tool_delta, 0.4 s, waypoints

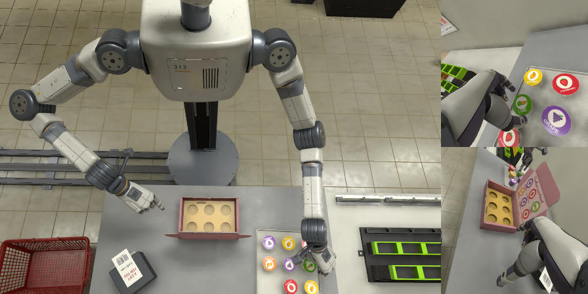R -220 1024 216, 0 100 0, 89 0 -46, 72, tips 15 -12 123, 15 106 124, 6 44 75, -10 40 66, -21 39 60. L 375 1118 6, -8 99 -8, -71 0 70, 37, tips 15 -11 124, 15 -83 125, 6 -44 75, -10 -40 66, -22 -39 59. Base. Camera 1987, 3 92 38, 100 -4 0

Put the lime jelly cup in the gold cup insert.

R500500500500500500499t500500500i500500500m500499500r500500500l500500500 L498500531500501500499t500500500i500500500m500500500r500500500l500500500 B500500500
